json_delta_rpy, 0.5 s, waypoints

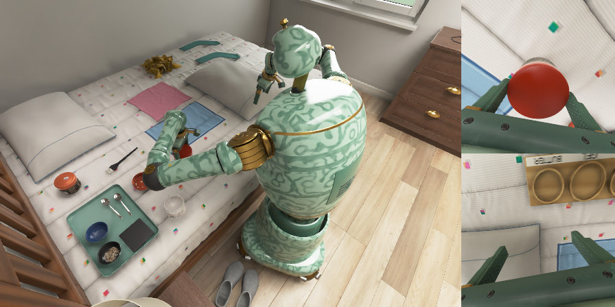R 481 -200 214, 16 5 -99, -25 97 0, 110. L 527 281 85, 1 0 -100, -57 82 -1, 93. Base. Camera -158 587 923, 48 -44 -76, -65 -76 2

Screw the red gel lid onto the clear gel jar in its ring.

{"right": {"position": {"x": 0.2, "y": 0.3, "z": 0.2}}, "left": {"position": {"x": -1.2, "y": 2.8, "z": -4.9}, "rotation": {"roll": 0.1, "pitch": 0.7, "yaw": -64.7}, "grip": 0.64}, "base": {"forward": -0.1, "left": 0.0, "turn_left": 0.0}}
